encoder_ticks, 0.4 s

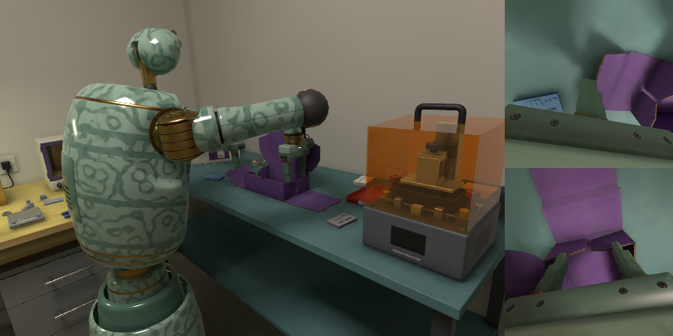R joints 113 27 -106 92 -112 93 -63, 558 -124 77, 0 -1 -100, -99 -13 0, 69. L joints 101 52 -94 104 117 -88 85, 532 224 52, 3 -18 -98, 12 -98 18, 0. Torso joints 194. Base. Camera -166 -934 435, 53 80 -28, 82 -57 -7
3337,2360,844,3092,779,3110,1337,69,3197,2638,978,3231,3374,1042,3011,0,194,0,0,2048

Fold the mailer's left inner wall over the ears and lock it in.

3328,2360,842,3090,779,3104,1337,69,3116,2683,1053,3261,3385,1204,2894,0,193,0,0,2048
